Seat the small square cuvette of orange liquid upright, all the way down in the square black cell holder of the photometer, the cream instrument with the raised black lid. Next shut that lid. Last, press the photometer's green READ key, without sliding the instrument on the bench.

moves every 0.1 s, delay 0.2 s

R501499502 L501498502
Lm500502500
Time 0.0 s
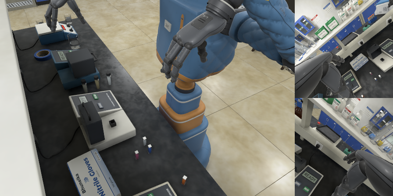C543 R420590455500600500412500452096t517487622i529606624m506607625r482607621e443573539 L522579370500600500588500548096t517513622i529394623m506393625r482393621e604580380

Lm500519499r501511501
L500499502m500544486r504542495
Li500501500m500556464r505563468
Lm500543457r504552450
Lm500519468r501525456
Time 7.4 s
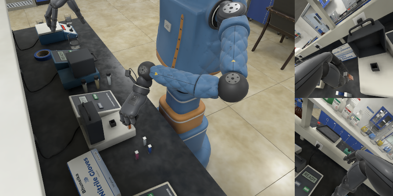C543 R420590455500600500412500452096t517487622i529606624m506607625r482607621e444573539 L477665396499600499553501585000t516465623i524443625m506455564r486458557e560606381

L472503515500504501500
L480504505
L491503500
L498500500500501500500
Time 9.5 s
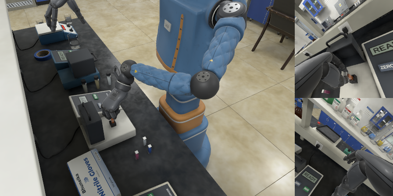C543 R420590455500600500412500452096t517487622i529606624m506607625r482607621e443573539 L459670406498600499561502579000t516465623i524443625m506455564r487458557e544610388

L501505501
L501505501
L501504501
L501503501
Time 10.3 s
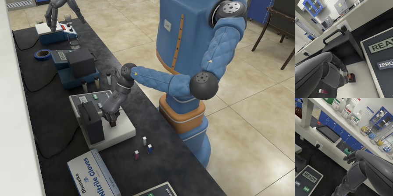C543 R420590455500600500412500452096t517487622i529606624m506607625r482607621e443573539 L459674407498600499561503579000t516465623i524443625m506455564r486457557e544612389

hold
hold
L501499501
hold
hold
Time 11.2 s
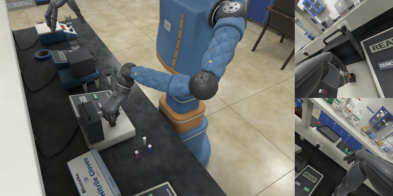C543 R420590455500600500412500452096t517487622i529606624m506607625r482607621e443573539 L459673407498600499561502579000t516465623i524443625m506455564r486457557e544612389

Lt500501500i500498500
Lt501502500i500498500
L501497501t500503500i500497500
L502493501499501501500t501507500i501492500m500501504r500502504
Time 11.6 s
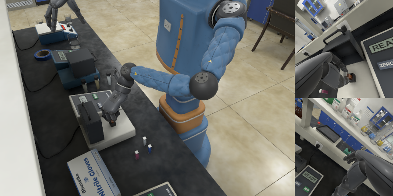C543 R420590455500600500412500452096t517487622i529606624m506607625r482607621e443573539 L459673407498600499561502579003t516468623i525441625m506455564r486457557e544612389

L504487502499502501500m500500506r500502506
L505478503498503502500m500500506r500502507
L505470504497505503500m500500506r500501505
L506462505496507504500m500501505r500501504
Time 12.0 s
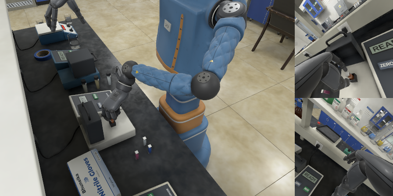C543 R420590455500600500412500452096t517487622i529606624m506607625r482607621e443573539 L460670407497600497562504578012t517474623i525434625m506456568r487459561e545611388

L506454505496509505500m500501504e510480490
L503451502494511506500r500500502e511477490
L497452499493513507500e511479491
L482464491493513508500e504486496
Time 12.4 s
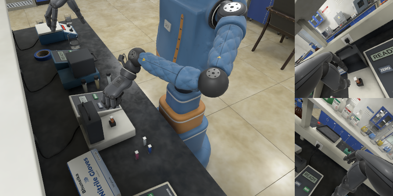C543 R420590455500600500412500452096t517487622i529606624m506607625r482607621e443573539 L462652408489599492570513570013t517475623i525433625m506457574r487460566e549605384

L468480484494512507500e497493500
L463492481495510506500e492499503
L466499483496508505500e490502504
L473501487497506504500
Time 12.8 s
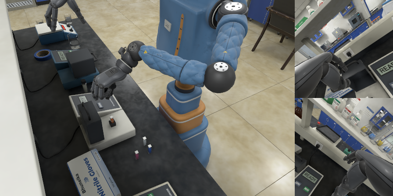C543 R420590455500600500412500452096t517487622i529606624m506607625r482607621e443573539 L450639402476596485580529552013t517475623i525433625m506457574r487460567e550598382

L480501490497504503500
L490500495
hold
L500499501500500501500
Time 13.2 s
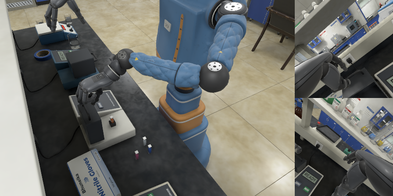C543 R420590455500600500412500452096t517487622i529606624m506607625r482607621e443573539 L441640397471594483583533545013t517475623i525433625m506457574r487460567e547599383

hold
L501499501
L501500501t500498500i500503500
L499506501t500495500i500505500
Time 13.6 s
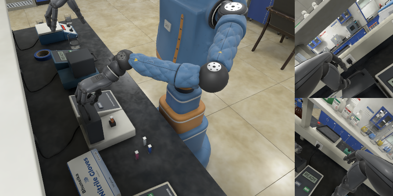C543 R420590455500600500412500452096t517487622i529606624m506607625r482607621e443573539 L440640397470594483582534545013t517475623i525433625m506457574r487460567e547599383

L497512500i500505500
L497513500t500496500i500505500
L497509501t500496500i500505500
L499504502i500505500
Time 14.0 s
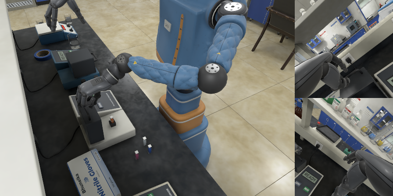C543 R420590455500600500412500452096t517487622i529606624m506607625r482607621e443573539 L439645396470594483582534546006t517470623i525438625m506457574r487460567e547601384

Lt500496500i500506500
L501499501t500496500i500506500
Lt500496500i500503500
Lt500498500i500500499
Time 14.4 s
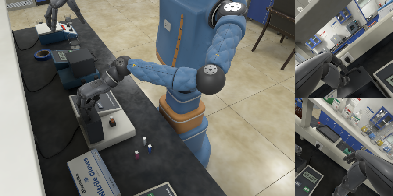C543 R420590455500600500412500452096t517487622i529606624m506607625r482607621e443573539 L439646396470594483582534545000t517466623i524443626m506457574r487460567e546602385

L502499501t500496498i499507497r500500499
L505498502500501501500t501492497i499513495m500500497r500500497
L509497505499500503500t501489496i499516494
L519496510497500505500t501488496m500500497r500500497
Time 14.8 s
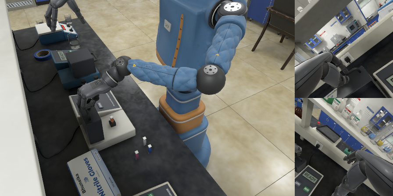C543 R420590455500600500412500452096t517487622i529606624m506607625r482607621e443573539 L439646397470594483582535545000t517465623i524445625m506457574r487460566e547602384

L529497515495500508500m500500497r500500497e520506494
L537502520494500511500i499513495m500500497r500500497e526511494
L542507523493500512500m500500497r500500497e528517496
L544514524492500513500e527523500
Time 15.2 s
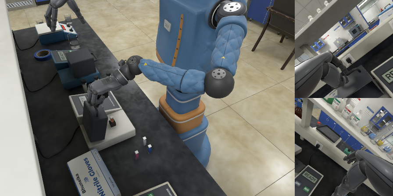C543 R420590455500600500412500452096t517487622i529606624m506607625r482607621e443573539 L450646403459588477577547543000t517465623i524446625m506456570r487460562e556606382

L543521523492500513500m500500497r500499497e525527504
L540528522492500513500e522529507
L535533519493500513500e517530510
L528534515493500511500t501487496i499512495m500499498r500499498e512528512
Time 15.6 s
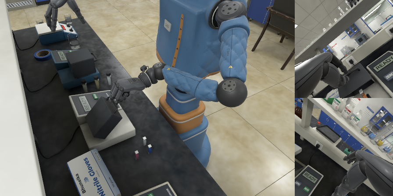C543 R420590455500600500412500452096t517487622i529606624m506607625r482607621e443573539 L468654412442575468566566536000t517465623i524446625m506456566r487459558e567617383

L521532512494500510500e507525512
L515527508495500508500e503520511
L510523506496500506500e501515509
L506516504497500504500
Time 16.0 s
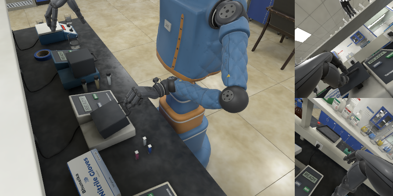C543 R420590455500600500412500452096t517487622i529606624m506607625r482607621e443573539 L477667417431562463554578530000t517465623i524447625m506455565r487458557e572627388

L504511502498500502500
L503507501498500501500
L501504501499500501500
L500502500
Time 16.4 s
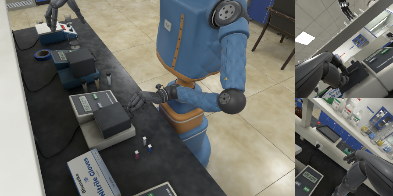C543 R420590455500600500412500452096t517487622i529606624m506607625r482607621e444573539 L479672418428558461551582528000t517465623i524447625m506455565r487458556e572631390

L500501500499500500500
L500501500
L500501500
L500501500500500501500
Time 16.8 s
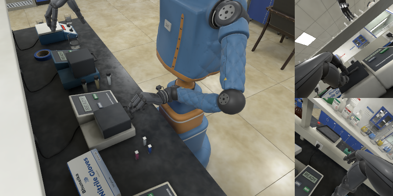C543 R420590455500600500412500452096t517487622i529606624m506607625r482607621e444573539 L480673419428557460550582527000t516465623i524447625m506455565r487458556e572632391

hold
L500501500499500500500
hold
L500501500
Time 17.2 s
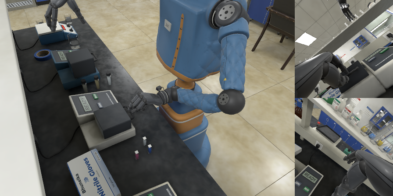C543 R420590455500600500412500452096t517487622i529606624m506607625r482607621e444573539 L480674419427556461549583527000t516464623i524447625m506455565r487458556e572632391

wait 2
L500501500t501494498i499506498m500500499
L501501500t500501500i500501500m500500499
Li500499500m500500501
L501500501t500502500i500499499m500500501
L504497503501500498500t500502500i500499499
L507492507502500496500t500503500i500498499
L505486514504500492500t500509500i501490500m500501504r500501504
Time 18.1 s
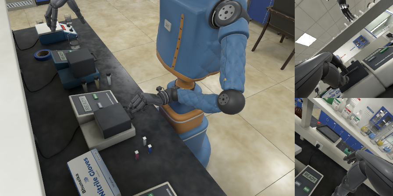C543 R420590455500600500412500452096t517487622i529606624m506607625r482607621e444573539 L480674419427555460549583526000t517465623i524444625m506455565r487458556e572632391

L500483520506499488500t500514500i501485500m500500506r500501505
L488484523508500485500t500518500i501482500m500500506r500501505e480496500
L477487524509500484500t500512500i501487500m500500506r500501506e468497503
L469490523509500484500r500501505e461498507
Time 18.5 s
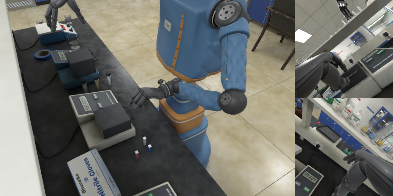C543 R420590455500600500412500452096t517487622i529606624m506607625r482607621e443573539 L482670424434566463558575532011t516473623i525435625m506456568r487459560e572631390

L466492523509500484500m500500503e458498510
L465493522509500484500r500500502e457496512
L464494522509501484500e457494515
L462498522509501483500e457494519
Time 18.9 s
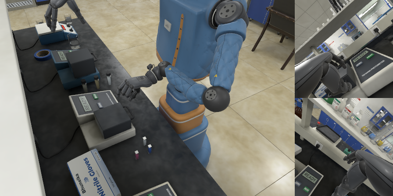C543 R420590455500600500412500452096t517487622i529606624m506607625r482607621e443573539 L468666435455586475575551542029t516485623i526423625m506456574r487460566e552629394

L461503521509500484500e458494523
L464510518508500486500
L468514514507500489500
L476515509505500493500
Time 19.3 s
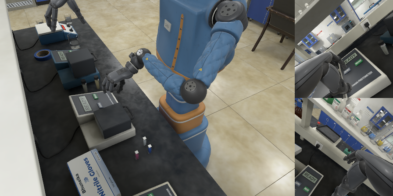C543 R420590455500600500412500452096t517487622i529606624m506607625r482607621e444573539 L454667444475596486584528546030t516486623i526422625m506456575r487460567e538628401

L485513505502500497500
L494510502501500499500
L499508501
L501506499
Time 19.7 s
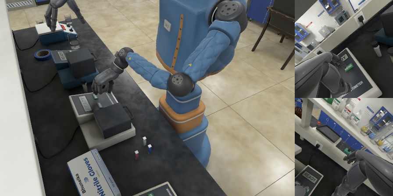C543 R420590455500600500412500452096t517487622i529606624m506607625r482607621e443573539 L442674449488599493587514547030t516485623i526422625m506456575r487460567e528628410

L501504500
L502503500
hold
hold
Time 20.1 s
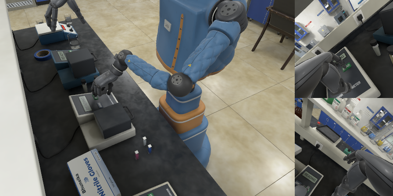C543 R420590455500600500412500452096t517487622i529606624m506607625r482607621e443573539 L442676448487599494587514548030t516485623i526422625m506456575r487460567e529629410

L502492500i500500501
L502481501e495490496
L506468503
L511460506
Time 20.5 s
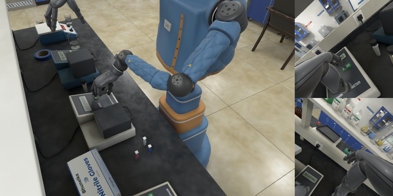C543 R420590455500600500412500452096t517487622i529606624m506607625r482607621e443573539 L442674448487599494587514548030t516486623i526422625m506456575r487460567e528627409

L517458509
L520462511i500500499
L513477508e496491497
L505492503
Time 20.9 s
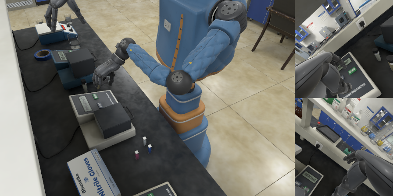C543 R420590455500600500412500452096t517487622i529606624m506607625r482607621e443573539 L446660451487599494587514548030t516485623i526422626m506456575r487460567e527623407

hold
hold
hold
hold
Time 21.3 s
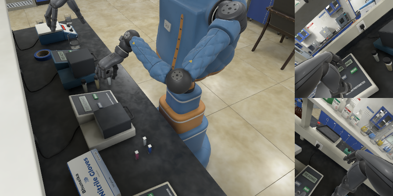C543 R420590455500600500412500452096t517487622i529606624m506607625r482607621e443573539 L450655452488599494587514548030t516485623i526422625m506456575r487460567e526621406

hold
hold
hold
hold
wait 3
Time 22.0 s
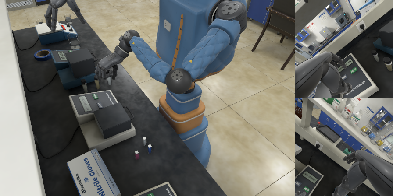C543 R420590455500600500412500452096t517487622i529606624m506607625r482607621e443573539 L450655452488599494587514548030t516485623i526422625m506456575r487460567e526621406

hold
hold
hold
hold
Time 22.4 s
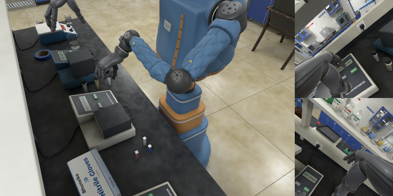C543 R420590455500600500412500452096t517487622i529606624m506607625r482607621e443573539 L450655452488599494587514548030t516485623i526422625m506456575r487460567e526621406

hold
hold
hold
hold
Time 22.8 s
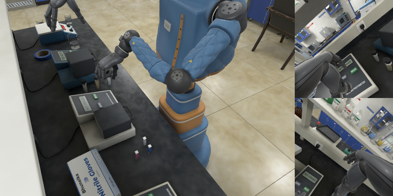C543 R420590455500600500412500452096t517487622i529606624m506607625r482607621e443573539 L450655452488599494587514548030t516485623i526422625m506456575r487460567e526621406

done
